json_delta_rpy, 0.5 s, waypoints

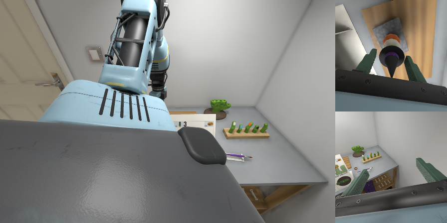R 435 -140 506, 70 64 -31, 71 -66 23, 110. L 206 667 174, -1 0 -100, 66 75 -1, 65. Head 75 38. Camera 105 83 607, 20 76 -62, 97 -26 0

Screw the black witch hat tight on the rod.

{"right": {"position": {"x": -0.3, "y": 0.0, "z": 0.0}}, "left": {"position": {"x": -0.2, "y": 0.0, "z": 0.0}, "rotation": {"roll": 0.0, "pitch": 0.0, "yaw": -0.4}, "grip": 0.33}, "head": {"pan": -0.1, "tilt": 0.0}}
